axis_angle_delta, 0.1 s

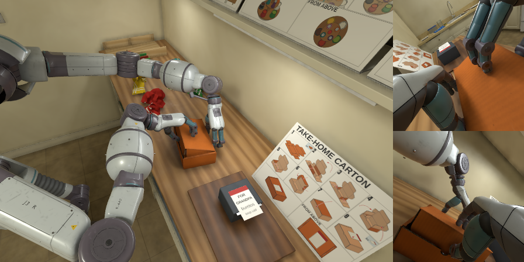R 707 -12 974, 39 0 -92, 92 2 39, 50, tips 21 23 153, 29 93 154, 6 94 155. L 843 -1 912, -7 -1 -100, -10 99 0, 76, tips 21 -10 154, 30 -106 155, 6 -106 154. Base. Camera 594 -669 1659, 18 69 -70, 97 -23 2

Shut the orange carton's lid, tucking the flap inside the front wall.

right position: -1.0 0.0 0.0; rotation: 0.00 1.00 0.00 9.1; gripper: 4.9; thumb: 0.1 0.0 0.0; index: 0.0 0.3 0.0; middle: 0.0 0.1 0.0
left position: 0.0 0.0 0.0; rotation: -0.03 -0.29 0.95 0.1; thumb: 0.1 0.0 -0.1; middle: 0.0 0.1 0.0
base: 0.0 0.0 0.0
